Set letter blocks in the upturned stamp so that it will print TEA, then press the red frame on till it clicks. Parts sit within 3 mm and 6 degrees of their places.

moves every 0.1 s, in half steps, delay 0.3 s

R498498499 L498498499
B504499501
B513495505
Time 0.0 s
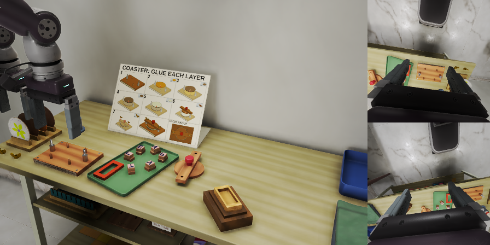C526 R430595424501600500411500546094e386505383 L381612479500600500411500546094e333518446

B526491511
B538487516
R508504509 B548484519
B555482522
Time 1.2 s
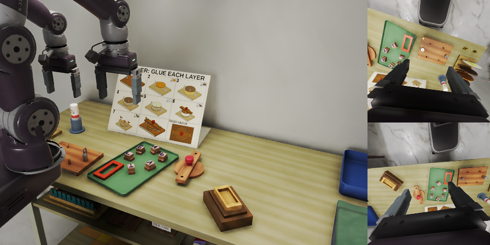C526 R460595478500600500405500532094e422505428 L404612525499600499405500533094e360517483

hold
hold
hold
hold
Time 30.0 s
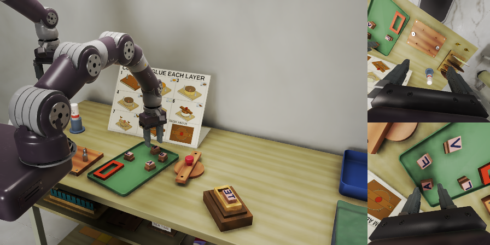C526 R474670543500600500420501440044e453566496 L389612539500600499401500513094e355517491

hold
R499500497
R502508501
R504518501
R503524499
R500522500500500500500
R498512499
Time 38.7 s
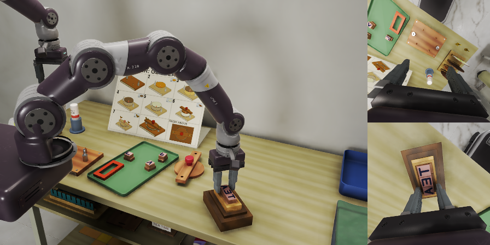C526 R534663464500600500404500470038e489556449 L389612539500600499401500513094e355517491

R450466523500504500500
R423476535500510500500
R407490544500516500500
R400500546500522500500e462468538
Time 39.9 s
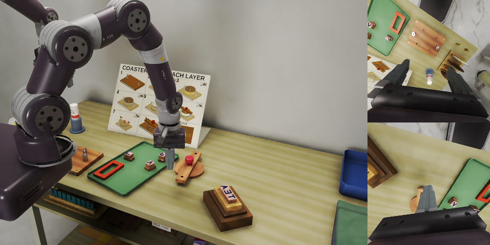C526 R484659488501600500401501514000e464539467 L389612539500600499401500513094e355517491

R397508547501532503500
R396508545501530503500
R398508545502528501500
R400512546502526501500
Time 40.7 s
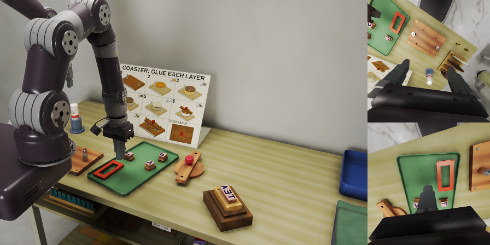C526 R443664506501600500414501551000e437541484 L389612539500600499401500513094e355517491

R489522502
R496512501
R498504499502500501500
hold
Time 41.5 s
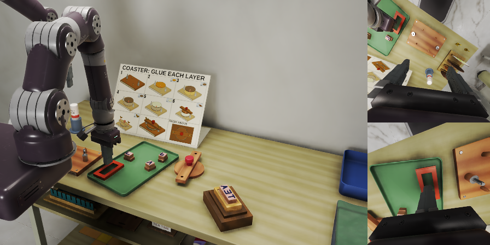C526 R436671510500600500415500553000e432548490 L389612539500600499401500513094e355517491

hold
R501500498
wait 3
R499518497
R499536497
R498536499
R499526497
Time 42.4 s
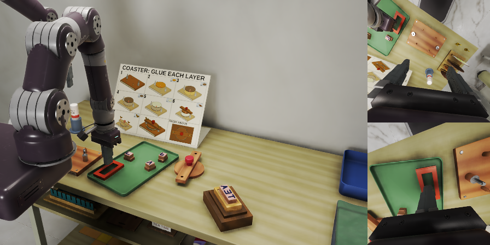C526 R436671510500600500415500553000e432550490 L389612539500600499401500513094e355517491

R507514492
R517504489
R520500486
R520498486
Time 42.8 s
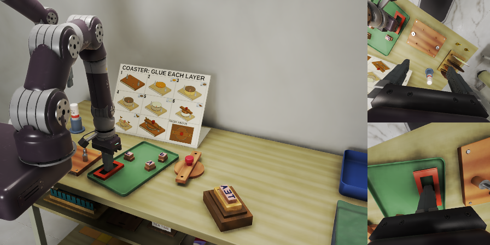C526 R436679510500600500415500553000e433555493 L389612539500600499401500513094e355517491

R512496489
R503492497
R497482501
R495474502500500500540
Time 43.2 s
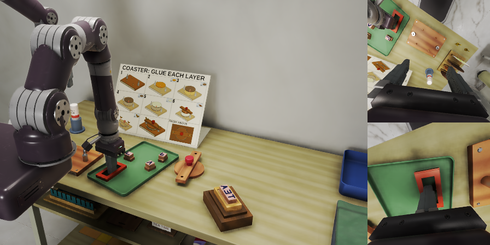C526 R440679507500600500415500553000e437555492 L389612539500600499401500513094e355517491

R493478502500500500540
R493488502500500500540
R496494501500500500530
hold
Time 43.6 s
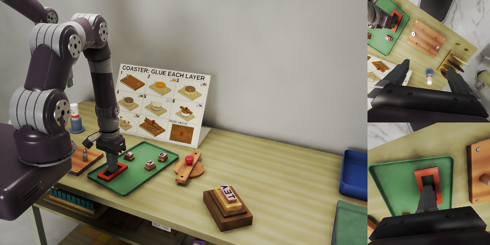C526 R439675508500600500415500553039e436551490 L389612539500600499401500513094e355517491

hold
hold
R501508498
R501516498
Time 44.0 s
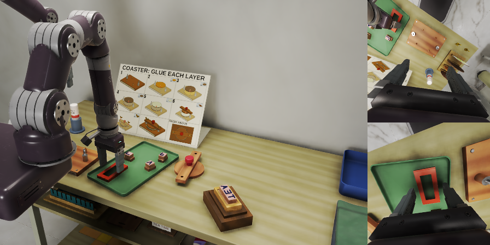C526 R439674508500600500415500553069e435551490 L389612539500600499401500513094e355517491

R501520498
R501516498
R499510497
hold
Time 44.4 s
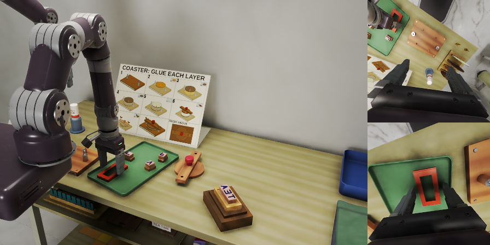C526 R439678508500600500415500553069e436554491 L389612539500600499401500513094e355517491

R498498499
R498498499500500500460
R500498500500500500460
R501498498500500500460
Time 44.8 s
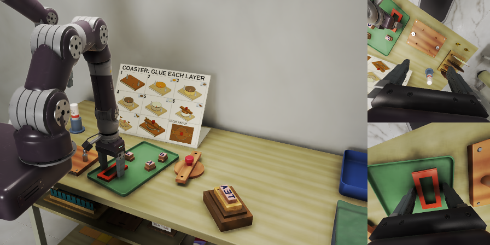C526 R439679508500600500415500553069e436555492 L389612539500600499401500513094e355517491

R499498497500500500490
R499498497500500500490
R498498499500500500490
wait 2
R501498498
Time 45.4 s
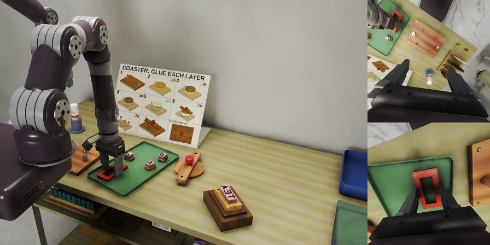C526 R439679508500600500415500553053e436555492 L389612539500600499401500513094e355517491

hold
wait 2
R498482499
R501460498
R506434496500498500500
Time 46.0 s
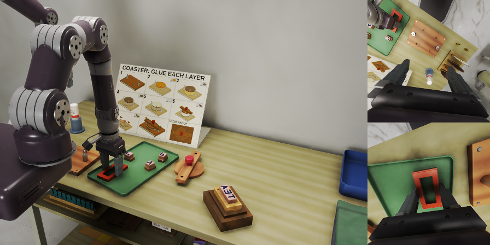C526 R439679508500600500415500553053e436555492 L389612539500600499401500513094e355517491

R516416491500496500500
R541418478500492500500
R565436465498486499500e541446459 Le499502502
R583460457498480499500
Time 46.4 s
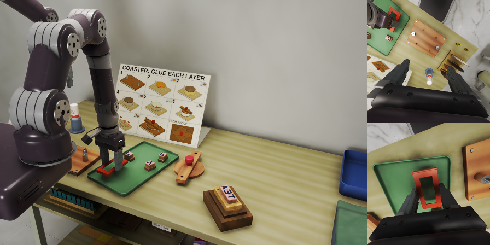C526 R441666507500600501414500552053e436543486 L389612539500600499401500513094e355517491

R593482450498474499500
R596492448498472499500
R595494446499470497500
R595496446499470497500
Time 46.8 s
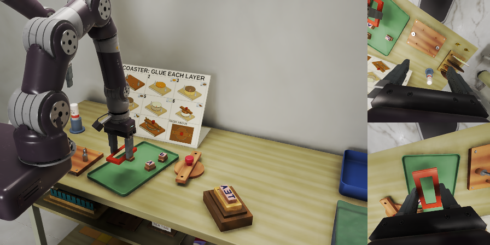C526 R455657500500600501409499541053e447535477 L389612539500600499401500513094e355517491

R594496448499472497500
R596496448499472497500
R597496447499470497500
R597496447499470497500
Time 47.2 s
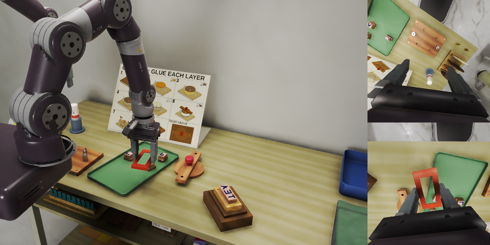C526 R476656489500600500402500521053e460535468 L389612539500600499401500513094e355517491

R596494448499470497500
R594494448498472499500
R594496448498472499500
R595496446501472498500
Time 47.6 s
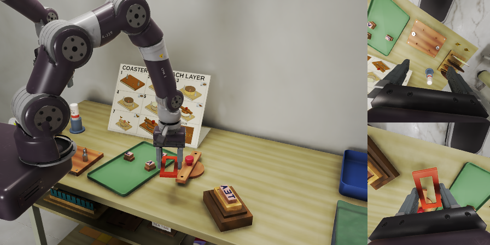C526 R497655478500600500400500499053e471537459 L389612539500600499401500513094e355517491

R595496446501476498500
R594500448499482497500
R586504453499488497500
R565512463499492497500
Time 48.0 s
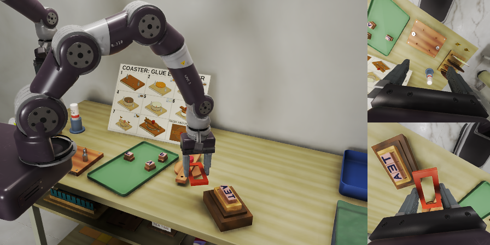C526 R520654466500600500403500476053e481542450 L389612539500600499401500513094e355517491

R543516474
R522516486
R504512495
R499506497
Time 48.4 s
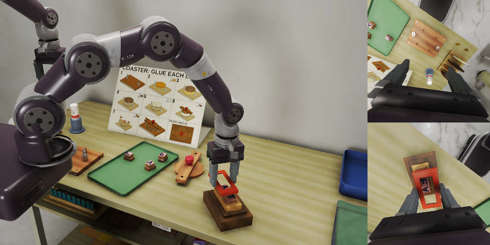C526 R535656458500600499404500470053e488550445 L390612539500600499401500513094e355517491

hold
R498500499
hold
hold
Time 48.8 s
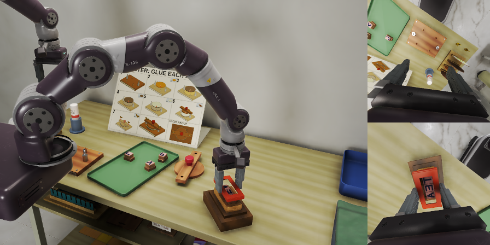C526 R536658457501600499404501470053e489552445 L389612539500600499401500513094e355517491

hold
hold
hold
R496496499
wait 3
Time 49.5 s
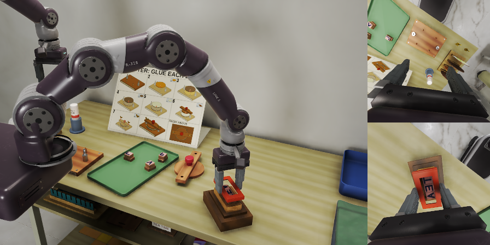C526 R536659458501600499404501470053e489552445 L389612539500600499401500513094e355517491

R498500499
R498504499
R496506499
R496506499
R496506499502500501500
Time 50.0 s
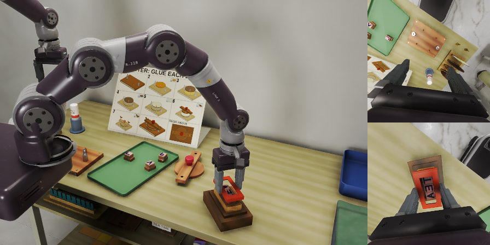C526 R536659458501600499404500470053e489552446 L389612539500600499401500513094e355517491

R498506499
R498508499
R496508499
R496508499
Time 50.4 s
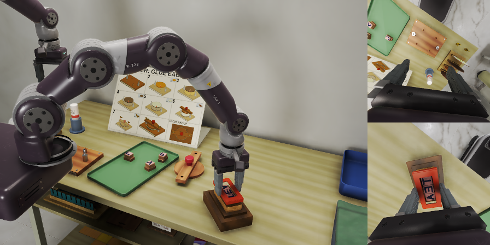C526 R536661458500600500405500470053e490554445 L389612539500600499401500513094e355517491

R498506499
R498506499
R498506499501500498500
R498508499
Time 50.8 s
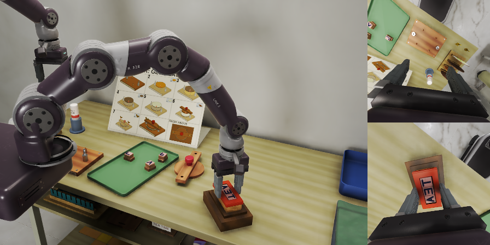C526 R536663458500600500405500470053e490555446 L389612539500600499401500513094e355517491

R496508499
R496504499
hold
hold
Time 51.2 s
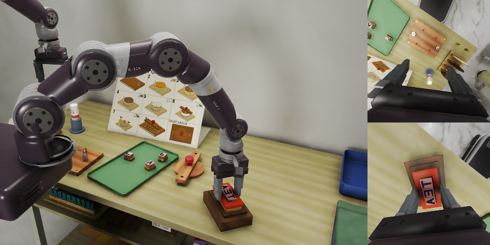C526 R536666458501600500405501470053e491557446 L389612539500600499401500513094e355517491

R496508499
R496514499
R496520499
R496526499
R496530499
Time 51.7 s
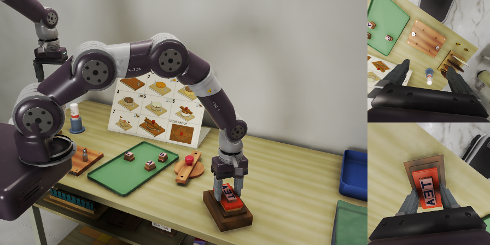C526 R536666458502600500405501470053e491557446 L389612539500600499401500513094e355517491

R496530499
hold
hold
hold
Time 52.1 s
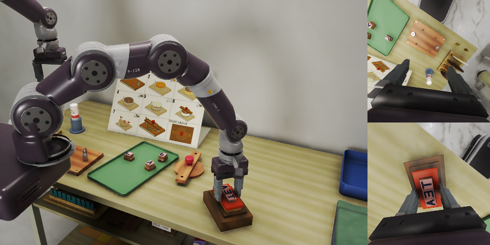C526 R536666458501600500405501470053e491558446 L389612539500600499401500513094e355517492

R496518499
R496506499
R496498499
R496494499
R496492499
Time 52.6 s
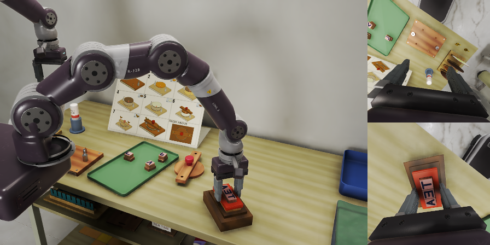C526 R536666458501600500405501470053e491558446 L389612539500600499401500513094e355517492

hold
hold
hold
hold
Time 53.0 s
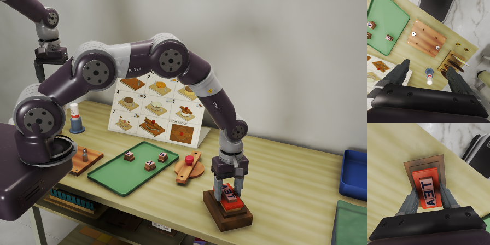C526 R536665458501600500405501470053e491557446 L389612539500600499401500513094e355517491

R496500499
R496504499500500500518
hold
hold
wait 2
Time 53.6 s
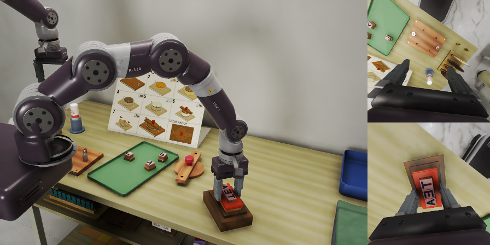C526 R535666458501600500405501470071e491557446 L389612539500600499401500513094e355517491

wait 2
R498496499
R498492499
R498478499
R498462499500500500524
R492438497
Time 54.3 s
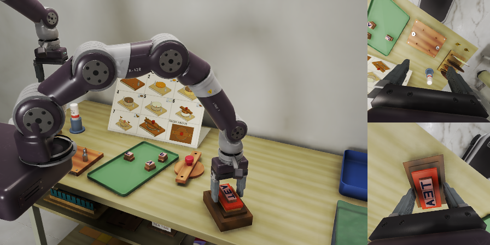C526 R536666458501600500405501470071e491557446 L389612539500600499401500513094e355517491

R485418495
R469412491
R457418489
R461438491
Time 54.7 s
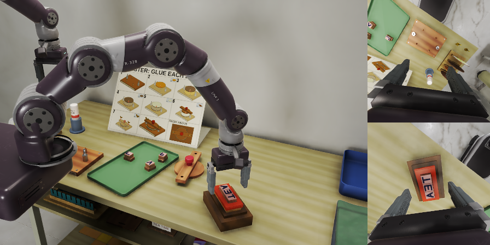C526 R534654457501600500405501470094e487547445 L390612539500600499401500513094e355517491

R471460492
R485480495
hold
hold
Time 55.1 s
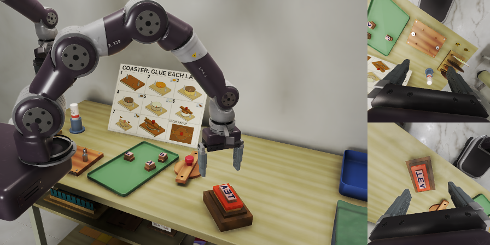C526 R526640455502600500405502470094e479535443 L389612539500600499401500513094e355517491

hold
hold
hold
hold
hold
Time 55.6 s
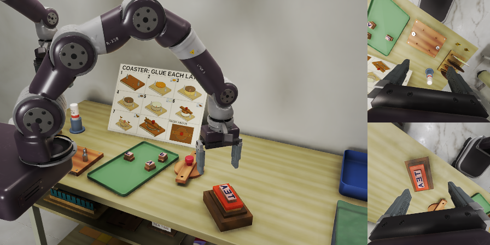C526 R526640455501600500405501470094e478535442 L389612539500600499401500513094e355517491

hold
hold
hold
hold
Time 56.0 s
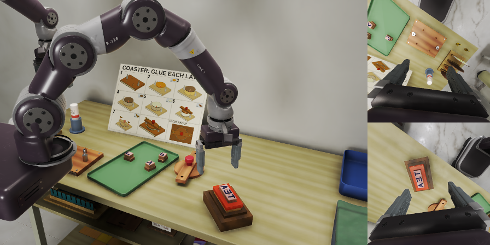C526 R526640455501600500405501470094e478535442 L389612539500600499401500513094e355517491

hold
hold
hold
hold
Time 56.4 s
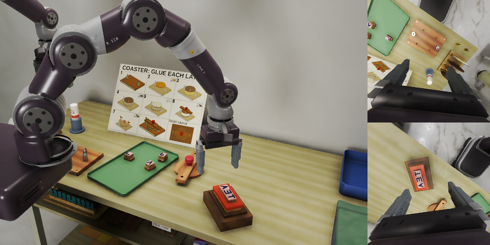C526 R526640455501600500405501470094e478535442 L389612539500600499401500513094e355517491

done
